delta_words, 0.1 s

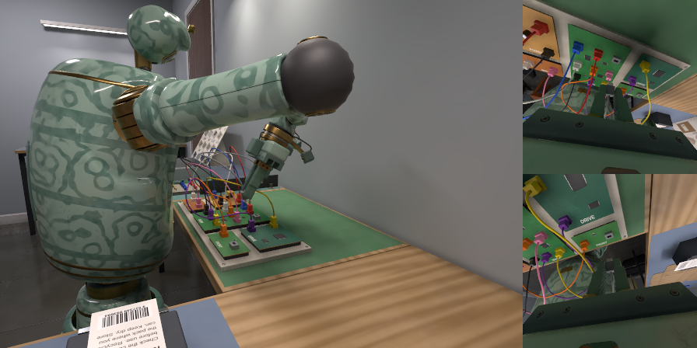R -30 170 650, -47 87 -16, 31 -1 -95, 15. L 5 167 848, -41 87 -26, 53 0 -85, 15. Base. Camera 1121, 0 20 98, 100 -1 0

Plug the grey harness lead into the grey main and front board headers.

R left 18 down 50 near 10 tipnear 3 ccw 6 tipleft 7 close 15 L left 8 down 50 near 16 tipnear 4 cw 6 tipleft 6 close 15 B500500500
